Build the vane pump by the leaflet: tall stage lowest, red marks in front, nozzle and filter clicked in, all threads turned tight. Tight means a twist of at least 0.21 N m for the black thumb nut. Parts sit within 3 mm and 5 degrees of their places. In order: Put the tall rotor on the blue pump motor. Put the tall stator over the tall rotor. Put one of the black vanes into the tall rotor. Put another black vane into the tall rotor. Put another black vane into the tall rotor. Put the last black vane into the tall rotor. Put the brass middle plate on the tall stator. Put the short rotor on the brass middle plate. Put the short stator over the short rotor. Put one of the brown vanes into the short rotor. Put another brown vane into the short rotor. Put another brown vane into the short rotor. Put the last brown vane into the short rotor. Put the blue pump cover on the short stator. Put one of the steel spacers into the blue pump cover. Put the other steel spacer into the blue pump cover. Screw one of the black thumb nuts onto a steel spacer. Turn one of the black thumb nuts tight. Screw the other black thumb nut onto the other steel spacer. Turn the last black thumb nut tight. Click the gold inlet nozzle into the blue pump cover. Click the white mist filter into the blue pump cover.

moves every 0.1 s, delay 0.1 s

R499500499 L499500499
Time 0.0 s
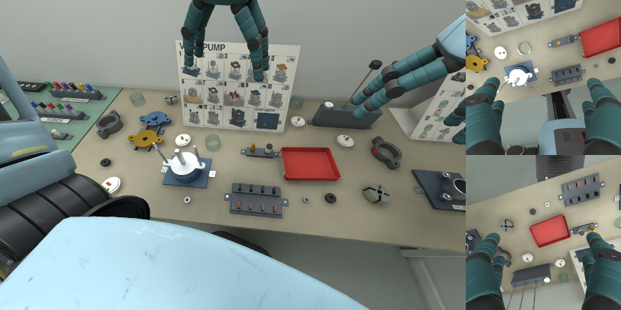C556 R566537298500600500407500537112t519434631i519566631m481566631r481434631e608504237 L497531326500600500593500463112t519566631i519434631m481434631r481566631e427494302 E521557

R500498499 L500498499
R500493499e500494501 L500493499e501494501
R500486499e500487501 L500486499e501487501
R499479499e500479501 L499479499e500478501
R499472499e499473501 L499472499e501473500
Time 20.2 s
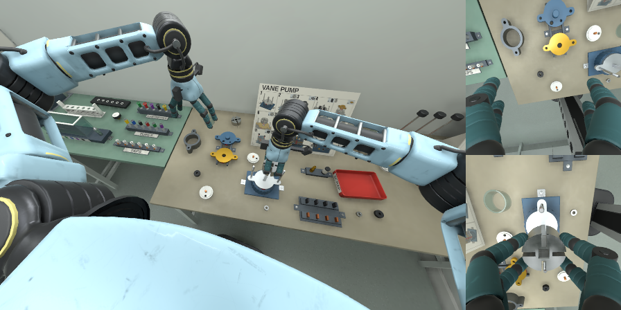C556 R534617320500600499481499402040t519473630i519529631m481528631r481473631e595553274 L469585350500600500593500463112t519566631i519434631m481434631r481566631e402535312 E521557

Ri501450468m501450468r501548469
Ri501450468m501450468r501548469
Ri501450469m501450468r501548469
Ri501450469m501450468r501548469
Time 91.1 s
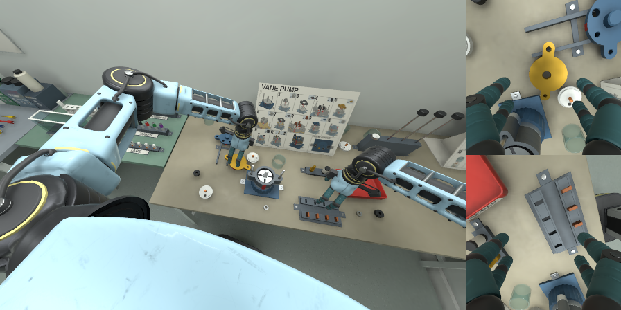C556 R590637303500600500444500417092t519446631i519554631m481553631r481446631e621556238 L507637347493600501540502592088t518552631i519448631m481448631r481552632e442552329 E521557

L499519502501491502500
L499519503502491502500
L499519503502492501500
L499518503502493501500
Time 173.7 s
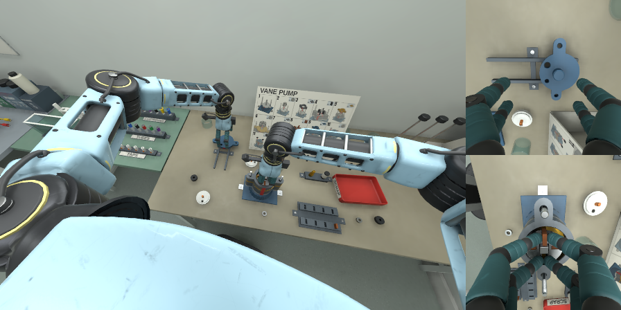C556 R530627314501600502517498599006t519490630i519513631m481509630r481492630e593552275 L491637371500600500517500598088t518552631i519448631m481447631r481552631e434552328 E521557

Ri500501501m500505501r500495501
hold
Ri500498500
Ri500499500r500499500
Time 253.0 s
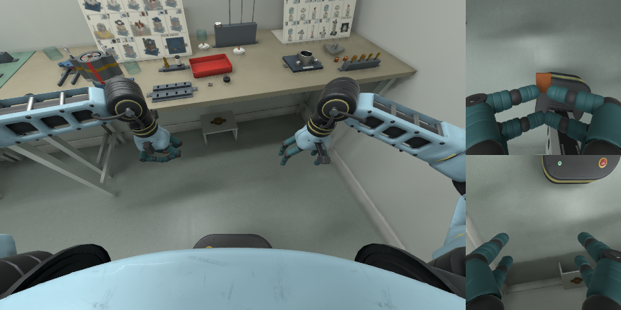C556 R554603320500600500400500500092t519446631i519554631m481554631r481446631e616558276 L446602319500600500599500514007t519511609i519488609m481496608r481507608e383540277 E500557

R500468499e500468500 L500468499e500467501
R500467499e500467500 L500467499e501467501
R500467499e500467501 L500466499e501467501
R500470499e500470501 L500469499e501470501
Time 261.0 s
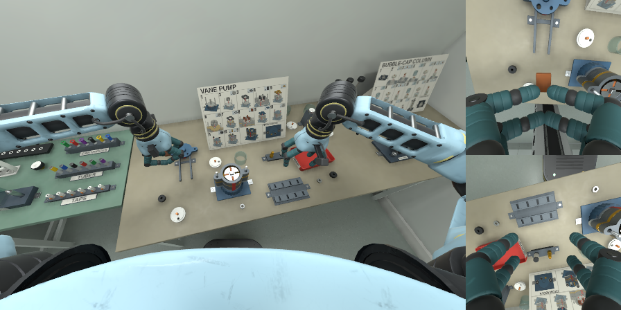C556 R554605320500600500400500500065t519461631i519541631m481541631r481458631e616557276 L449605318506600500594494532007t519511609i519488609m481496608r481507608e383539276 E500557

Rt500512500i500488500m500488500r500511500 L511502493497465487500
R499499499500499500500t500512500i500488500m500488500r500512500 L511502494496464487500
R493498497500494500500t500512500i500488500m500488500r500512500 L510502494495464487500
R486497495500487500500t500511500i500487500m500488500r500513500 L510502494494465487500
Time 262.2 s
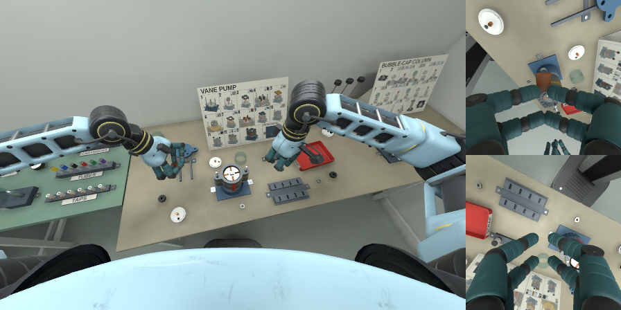C556 R537602315501600497424499435013t519486631i519514631m481514631r481485631e607559287 L458607314544590505509490599007t519511609i519489609m481496608r481507608e377545264 E500557

R469494491498454502500 L508502495484469485500e496504488
R471494490498454502500e479489519 L508502495482469485500
R471494491498454502500e477487519 L508501495481470485500
R472494491498454502500e477487518 L508502495480471485500
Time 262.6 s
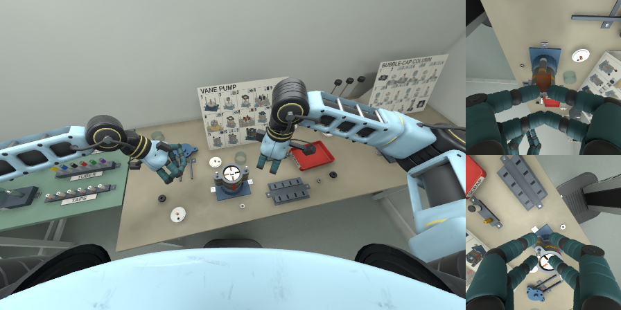C556 R527600312501600496463496407015t519485631i519515631m481515631r481484631e600559294 L461607313555583507476509597007t519511609i519489609m481496608r481507608e375546259 E500557

R472494491498454502500 L508502495480471485500
R472495491498454503500 L508502495479472485500
R472494491498454503500 L508502495478473485500
R472495491498453503500e475488514 L508502495477474485500
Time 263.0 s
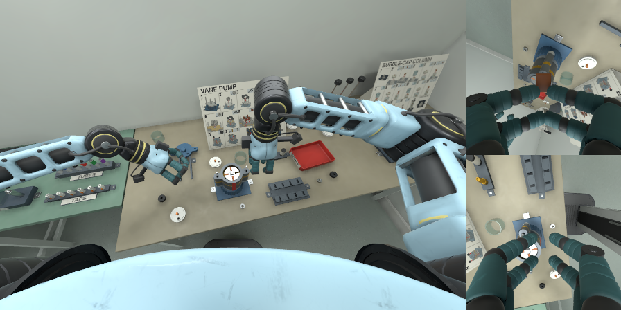C556 R518598310502600494511494401015t519485631i519515631m481515631r481484631e593555299 L464608312566575508452534581007t519511609i519489609m481496608r481507608e375547256 E500557

R472495491498453503500e475486513 L509502495476474485500
R472494491498454504500 L509502496475475484500
R472494490497454504500 L509502496475476484500
R471494490497454504500 L508502496474477484500
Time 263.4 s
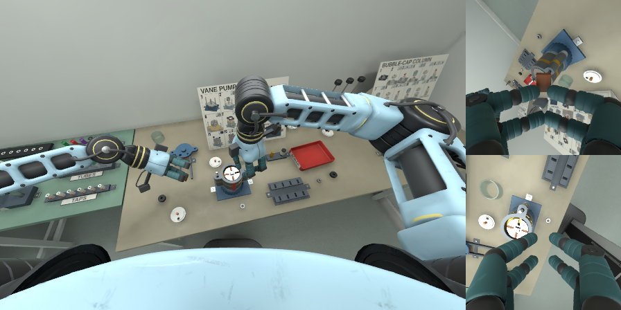C556 R510597308502600493556493418015t519485631i519515631m481515631r481484631e585552303 L466608311575566509441560554007t519511609i519489609m481496608r481507608e374548254 E500557

R470494490497454504500 L509502495473478484500
R469494490498454505500 L508502495473479484500
R468494490498454505500 L509502495472480484500
R467493489498454505500 L509502495471481484500
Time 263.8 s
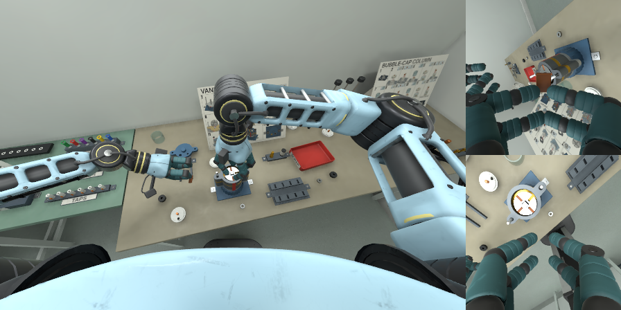C556 R500595305503600491588493454015t519485631i519515631m481515631r481484631e576552306 L469609310583555510444580520007t519511609i519489609m481496608r481507608e374549253 E500557

R465493488497455505500e464492505 L509502496471482484500
R464493488497457505500e464485505 L509502495470483484500
R467494489498463505500 L509502496469484484500e502505507
R473495491499471504500 L510503495469485484500i501508494
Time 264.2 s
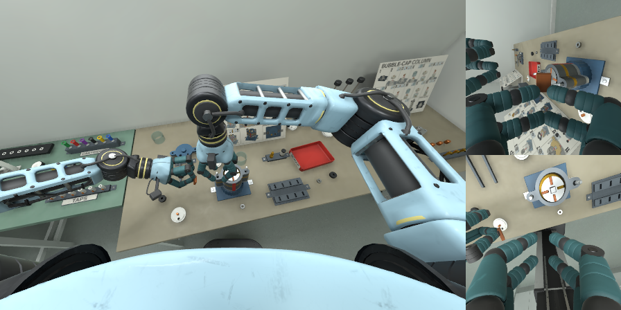C556 R490593302503599489600497499015t519485631i519515631m481515631r481484631e565550308 L472610309589544511458589484007t519511609i519489609m481496608r481507608e374551254 E500557

R482495494499482503500 L510501495468486484500
L510503495468487484500
L511502495468488483500
L511502495468490483500
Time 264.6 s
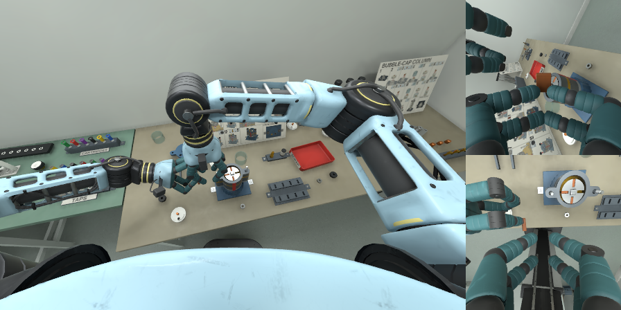C556 R484592300503599488598500519015t519485631i519515631m481515631r481484631e559547309 L475610308594532512477583450007t519512609i519489609m481496608r481507608e375553256 E500557

L511503495467491483500
L511503495467492483500
L511503495466493484500
L512502495466494484500
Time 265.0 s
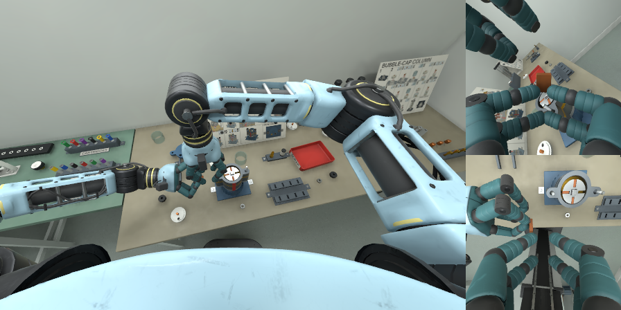C556 R483592300502599488598500519015t519485631i519515631m481515631r481484631e558547309 L478611306597519512497563423007t519512609i519489609m481496608r481507608e376556259 E500557

L512503495466495484500
L513503494466496483500
L513503494467497484500
L513503494468499484500
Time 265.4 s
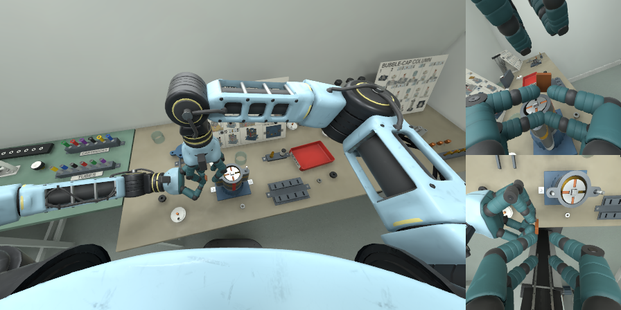C556 R483592300502599488598500519015t519485631i519515631m481515631r481484631e558547309 L481612305599507512509531405007t519512609i519489609m481496608r481507608e378560263 E500557

L512503494473500487500
L510502495479500489500
L507501496487500494500
hold
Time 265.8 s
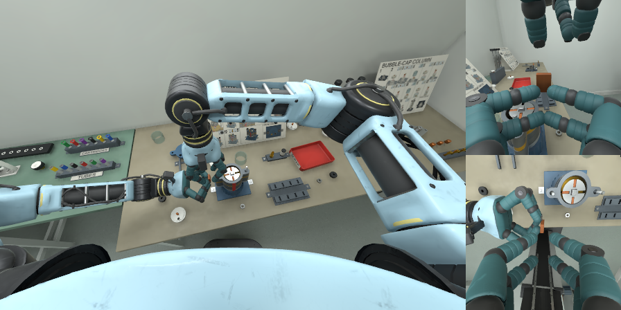C556 R483592300502599488598500519015t519485631i519515631m481515631r481484631e558547308 L484612304599496512512502401007t519512609i519489609m481496608r481507608e381564266 E500557

L502500498497500499500
hold
hold
hold
hold
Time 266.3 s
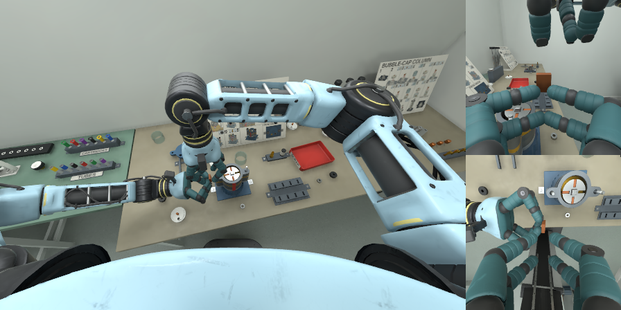C556 R483592300502599488598500519015t519485631i519515631m481515631r481484631e558547309 L485613303599495512512497401007t519512609i519489609m481496608r481507608e381565267 E500557

hold
L502499498
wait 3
R501506498500500499500
R500513497500500497500
R500520496500501495500 L501500499
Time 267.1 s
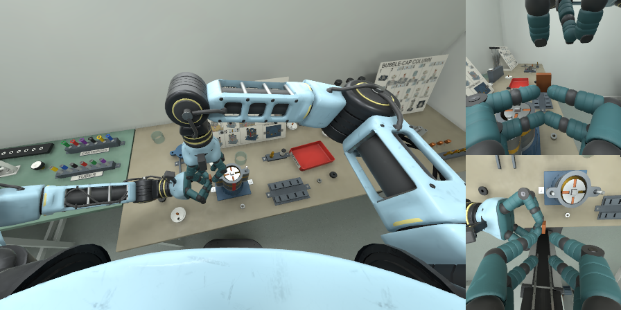C556 R483592300502599488598500519015t519485631i519515631m481515631r481484631e558547309 L485612303599495512512497401007t519512609i519489609m481496608r481507608e381565267 E500557

R500523495500501494500 Li501508494
R501524495501502494500 Li501508494
R502523495501502495500 Li501508494
R502516497500501496500 Li501507495
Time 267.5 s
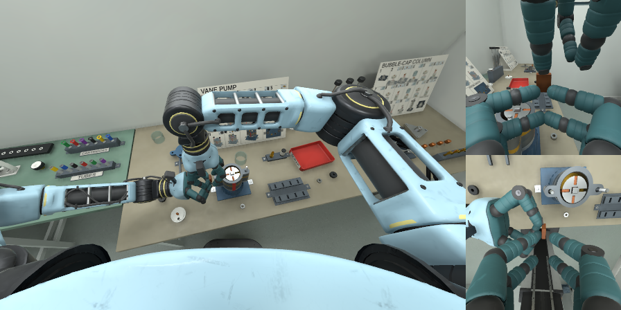C556 R483599299508599488598494518015t519485631i519515631m481515631r481484631e555549308 L485613303599495512512497401007t519512609i519489609m481496608r481507608e381565267 E500557

R502509498 Li501507495
R502503499500500499500 Li501507495
Li501507495
R501500499 Li501507495
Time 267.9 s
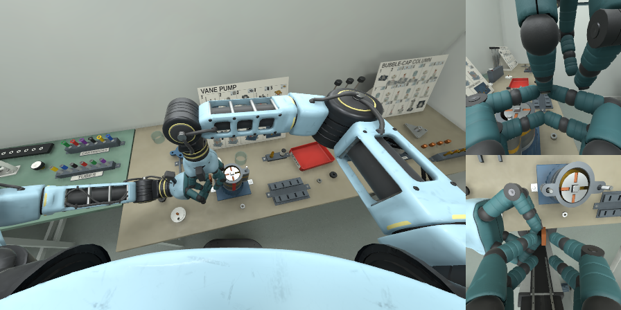C556 R484603299511599488598491517015t519485631i519515631m481515631r481484631e554550308 L485613303599495512512497401007t519512609i519489609m481496608r481507608e381565267 E500557

Li501507495
Rt500505500i500495500m500495500r500506500 Li501507495
Li501507495
Rt500506500i500495500m500495500r500506500 Li501507495
Rt500506500i500494500m500495500r500506500 Li501507495
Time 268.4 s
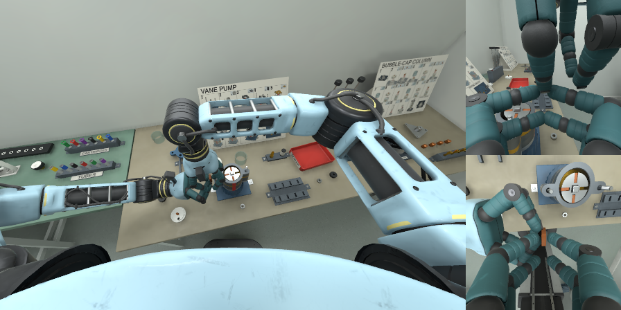C556 R484603299511599488598491517008t519488632i519512631m481512631r481489632e554550308 L485613303599495512512497401007t519512609i519489608m481496608r481507608e381565267 E500557

Rt500506500i500494500m500495500r500506500 Li501507495
Rt500507499i500499499m500495500 Li501507495
Rt500503498i500497498m500499499r500502499 Li501507496
Rt500509495i500488494m500491495r500510494 Li501507496
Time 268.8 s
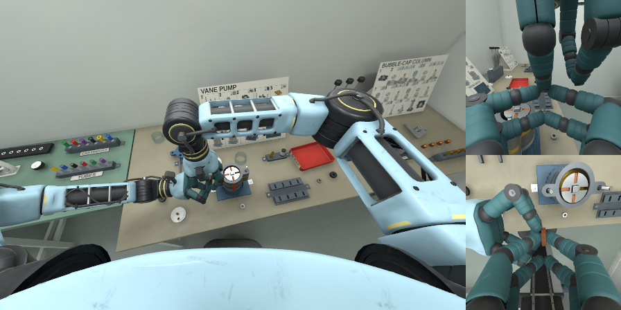C556 R484603299511599488598491517004t519491632i519511632m481508632r481493632e554550308 L485613303599495512512497401007t519512609i519489608m481496608r481507608e381565267 E500557

Rt500513493i500478489m500482490r500518489 Li501507496
Rt500517491i500474486m500478487r500523486 Lt500495496i501507495
Rt500516492 Li501507495
Rr500521487 Li501507495
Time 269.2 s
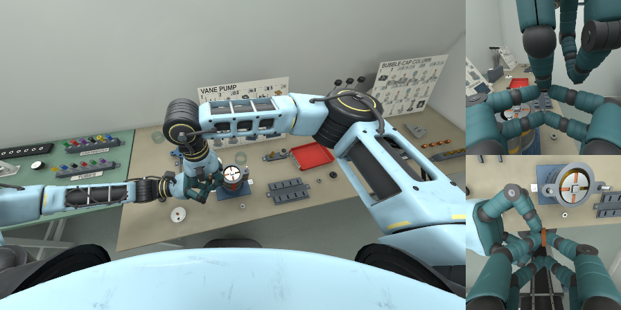C556 R484603299511599488598491517000t519493631i519509631m481506630r481496630e554550308 L485613303599495512512497401007t519512609i519489608m481496608r481507608e381565267 E500557

Li501507495
Lt500496498i501505497m500505497r500495497
Lt500499499i500502499m500502499r500498499
Lt500501500i500499500m500499500r500501500
Lt500504500i500496500m500497500r500503500
Lt500506500i500494500m500495499r500505499
Lt500510500i500490501m500485500r500513500
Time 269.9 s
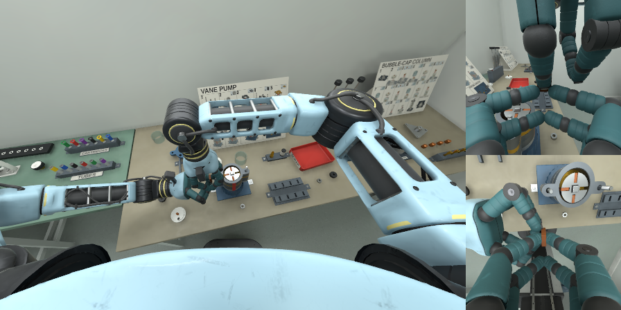C556 R484603299511599488598491517000t519493631i519509631m481506630r481496630e554550308 L485613303599495512512497401011t519514609i519487608m481494609r481509609e381565267 E500557

Lt500507499m500485500
Lt500504500
Lt500501500m500494500
hold
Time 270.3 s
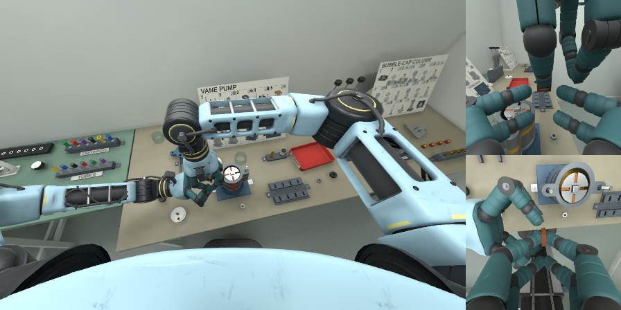C556 R484603299511599488598491517000t519493631i519509631m481506630r481496630e554550308 L485613303599495512512497401027t519522609i519479609m481480609r481521609e381565267 E500557

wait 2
L496500498
L489500497
L480500496
L474501496
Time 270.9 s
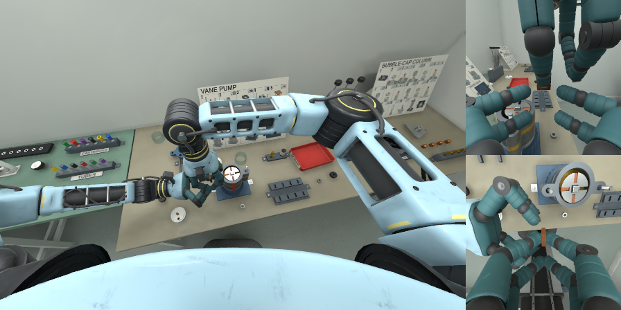C556 R484603299511599488598491517000t519493631i519509631m481506630r481496630e554550308 L483613303599495512512497401027t519522609i519478609m481478609r481522609e381565266 E500557

L474501495
L477501496
L485500497
hold
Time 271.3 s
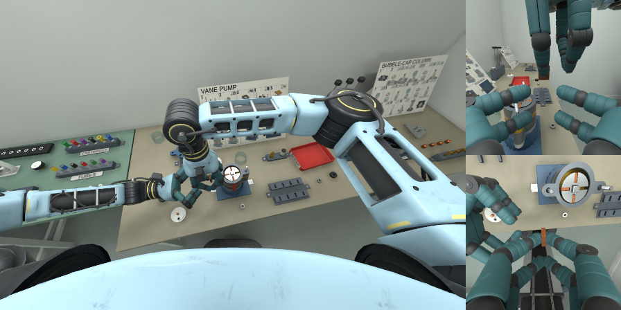C556 R484603299511599488598491517000t519493631i519509631m481506630r481496630e554550308 L476613302599495513512498401027t519522609i519478609m481478609r481522609e379562262 E500557

hold
hold
hold
R504503502500505500500 L497502502503503500500e503500509
R508507505501512500500 L494504506507507500500
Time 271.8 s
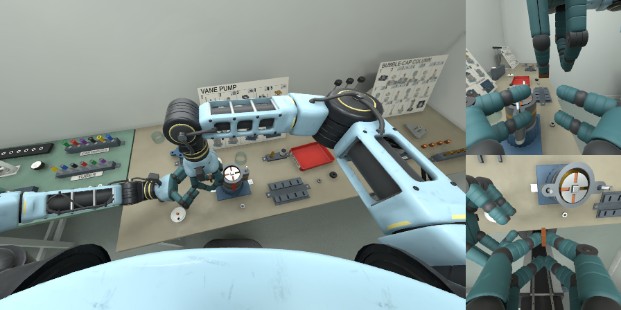C556 R484603299511599488598491517000t519493631i519509631m481506630r481496630e554550308 L474613302599495512512497401027t519522609i519478609m481478609r481522609e378561261 E500557

R512512510501522500500 L489506511512513501500
R515515514502530500500 L486508515517518502500
R517517516502537501500 L484508518521522503500
R517518516503541501500 L483509518523524504500
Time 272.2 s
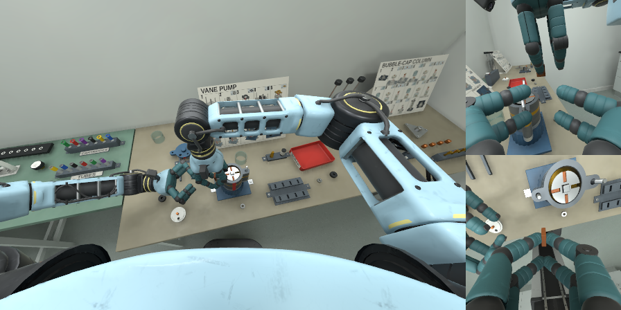C556 R487606302508599487599491495000t519493631i519509631m481506630r481496630e558552308 L471615305600495499499510400027t519522609i519478609m481478609r481522609e380561266 E500557

R517518515503543501500 L484508517524525506500
R517517514503543501500 L485507516524525508500
R516517514502544501500 L486506515524524510500
R516516514502544501500 L486506515524524511500
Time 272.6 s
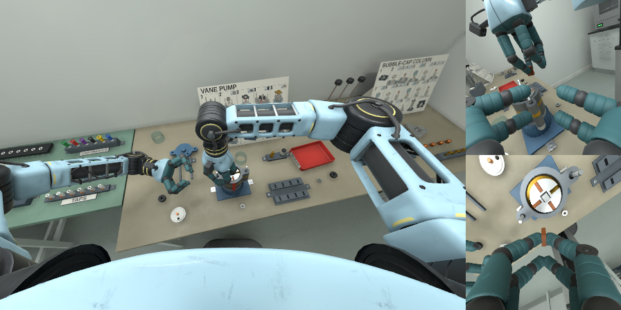C556 R491612307502599487588493453000t519493631i519509631m481506630r481496630e566554308 L465617309596504473473533409027t519522609i519478609m481478609r481522609e385562275 E500557

R516516515503544502500 L487506514524523512500
R517517515503544502500 L487505514524522514500
R518518515503542502500 L488505514525521515500
R518518515503540502500 L488504513525520516500
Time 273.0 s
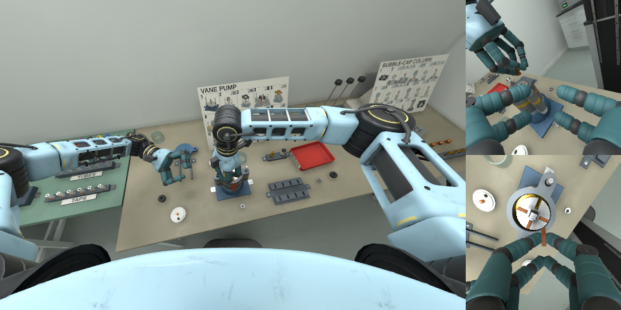C556 R496617311495599491558496418000t519493631i519509631m481506630r481496630e573557306 L461620314586524455449549429027t519522609i519478609m481478609r481522609e389559282 E500557

R516517514502534502500 L488504513525519517500
R514514511502527502500 L488504512525518519500
R509509508501517501500 L488505512525516520500
R506505504501509501500 L488505512525515521500e503473506
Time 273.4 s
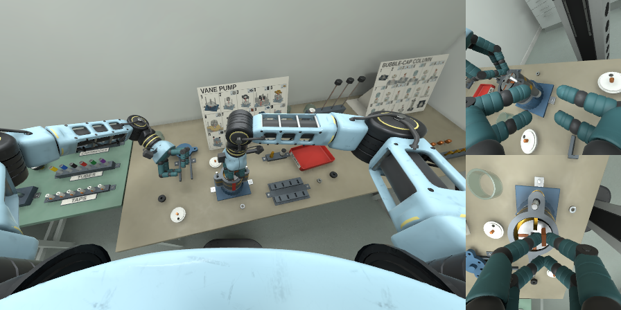C556 R500622316490599496526498403000t519493631i519509631m481506630r481496630e580560304 L456622317569551449428553455027t519522609i519478609m481478609r481522609e391554286 E500557

L488505512525514521500
Ri501475486 L487504512525513522500
L487505512525511523500
L487505512525509524500e497483496
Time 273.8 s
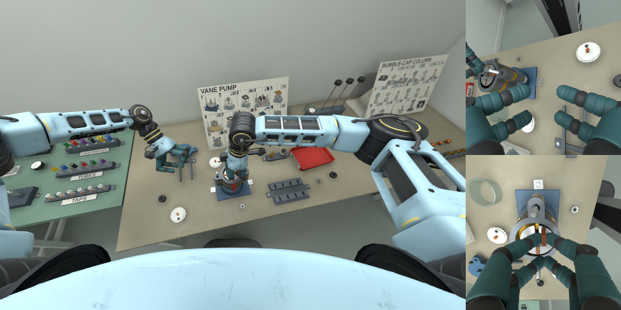C556 R501623317490599497521499402000t519493631i519509631m481506630r481496630e581561303 L452625321548576457412544479027t519522609i519478609m481478609r481522609e392547287 E500557

L487506512525508524500
L486507512525507525500e497491496
L485507513525505524500e499492498
L485508514524503523500e499498499
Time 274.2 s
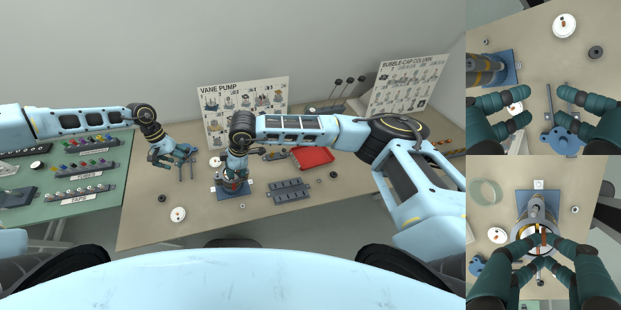C556 R501623317490599497521499402000t519493631i519509631m481506630r481496630e581561303 L447627326523594476403523496027t519522609i519478609m481478609r481522609e391541286 E500557

L486507514521502520500e500501500
L488505512517501516500e501502501
L492503508e502503502
L496501504506500506500
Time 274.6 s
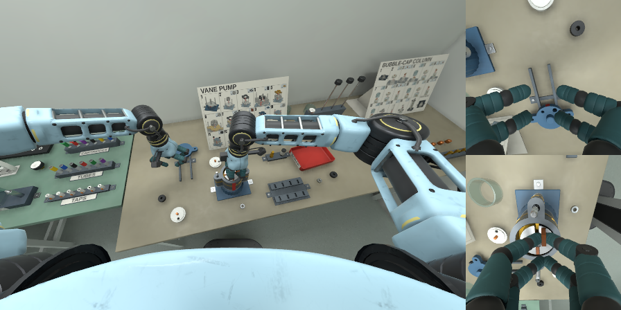C556 R501623317490599497521499402000t519493631i519509631m481506630r481496630e581560303 L442630331503600496400503501027t519522609i519478609m481478609r481522609e390540286 E500557

hold
hold
hold
Rt499515493i501475486
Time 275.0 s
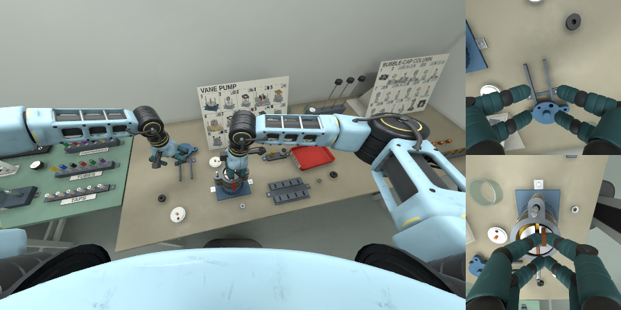C556 R501622317490599497521499402000t519493631i519509631m481506630r481496630e581560303 L441630331500600500400500501027t519522609i519478609m481478609r481522609e390540286 E500557

R500500500i501475486
R499503504500501500500i501475486
R498506508500501499500i501475486
R498507507
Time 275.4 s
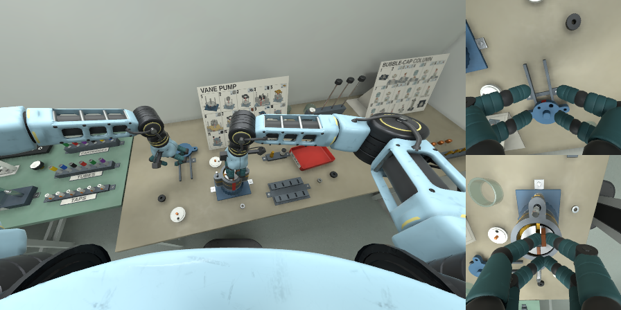C556 R501623318490599497521499402000t518492631i519509631m481506630r481496630e581560303 L441630331500600500400500501027t519522609i519478609m481478609r481522609e390540286 E500557

R498507504
R499507501
R499507500
R500506499
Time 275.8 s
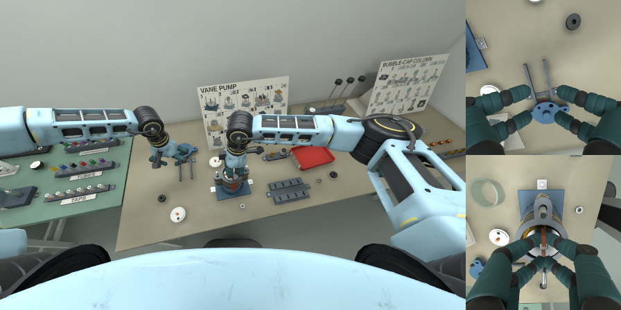C556 R500625319491599497520499402000t518492631i519509631m481506630r481496630e579561304 L441630331500600500400500501027t519522609i519478609m481478609r481522609e390540286 E500557

hold
hold
hold
hold
Rt500508497i500487494m500489495r500511495
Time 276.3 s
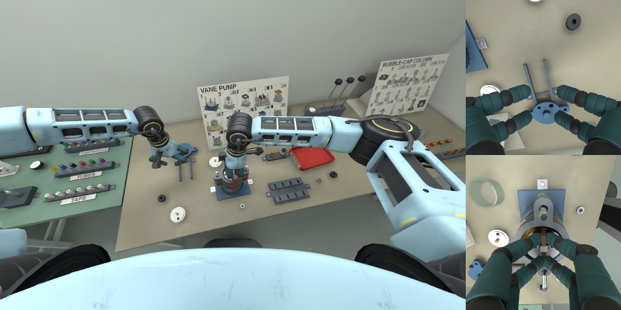C556 R500626319490599497520499402000t518492631i519509631m481506630r481496630e579562303 L441630331500600500400500501027t519522609i519478609m481478609r481522609e390540286 E500557

Rt499500500i500501500m500499500r500499500
Rt500498500i500502500m500502500r500498500
Rt500496500i500504500m500504500r500496500
Rt500493500i500506500m500506500r500493500
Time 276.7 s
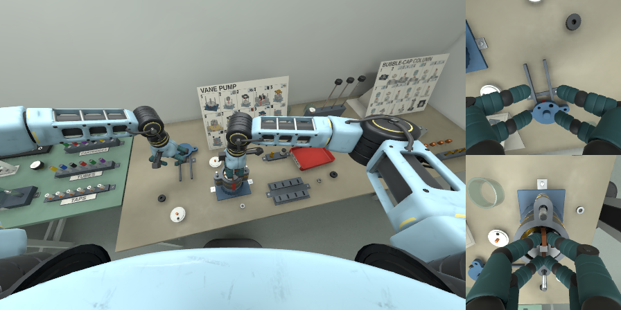C556 R500626319491599497520499402003t518491631i519511632m481507631r481494631e579562304 L441630331500600500400500501027t519522609i519478609m481478609r481522609e390540286 E500557

Rt501492500i500506499m500506500r500492500
Rt501493500i500505500m500505501
Rt501495500i500502500
Rt500497500i500499500m500502500
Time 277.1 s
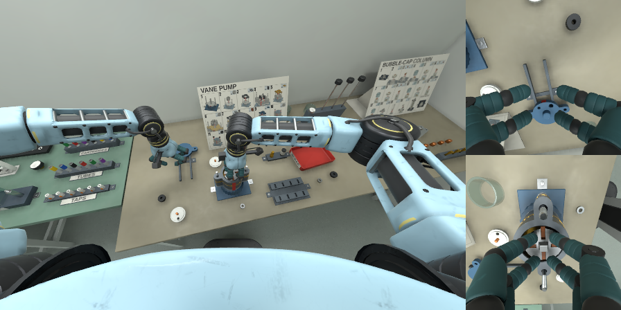C556 R500626319490599497520499402016t519484631i519516631m481513631r481487631e579562303 L441630331500600500400500501027t519522609i519478609m481478609r481522609e390540286 E500557

hold
Rm500501500
Rt500501499i500496499m500497499r500503499
Rt500512496i500482493m500482493r500517493
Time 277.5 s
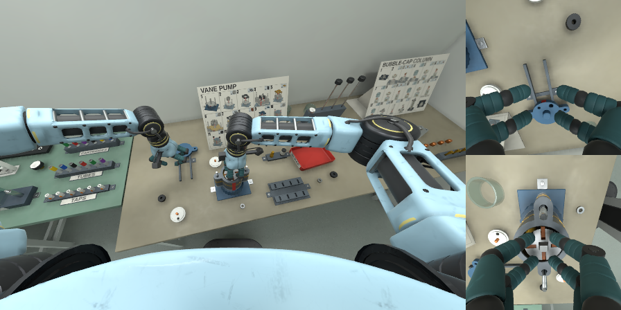C556 R500626319490599497520499402018t519482631i519516631m481515631r481485631e579562303 L441630331500600500400500501027t519522609i519478609m481478609r481522609e390540286 E500557

Rt500521490i500470483m500470483r500530483
Rt500524488i500467478m500467478r500533478
R501497499500499500500t500494504i500512505m500510504r500490504
R501492499499497500500m500511504
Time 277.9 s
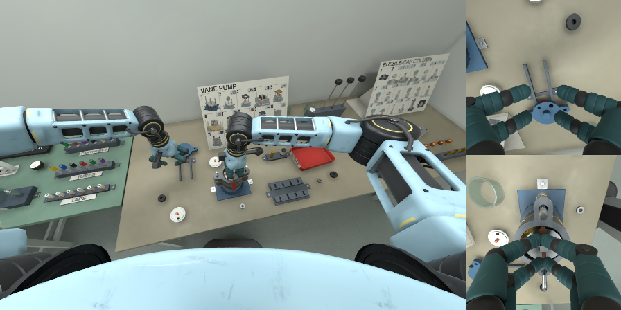C556 R500626319490599497520499402000t519492627i519502626m481505627r481495627e579562303 L441630331500600500400500501027t519522609i519478609m481478609r481522609e390540286 E500557

R503489498497492499500t500493504
R506489495495486498500
R509493493492480497500
R511498491491476496500i500502500m500501500
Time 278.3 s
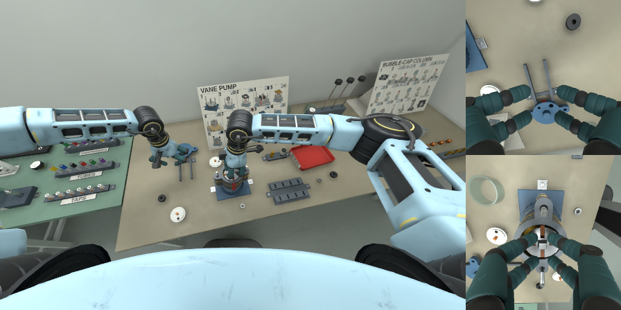C556 R500624319491599494526496404013t519485631i519514631m481515631r481485631e579561304 L441630331500600500400500501027t519522609i519478609m481478609r481522609e390540286 E500557

R511502491490477497500
R510504491492480497500
R508505493494486498500
R505506495
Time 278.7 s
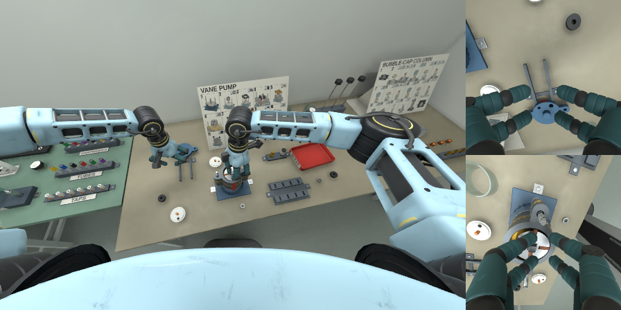C556 R504624316498599483547486413015t519484631i519515631m481515631r481485631e578561304 L441630331500600500400500501027t519522609i519478609m481478609r481522609e390540286 E500557

R503506497
R502506498499498500500
R502505499
hold
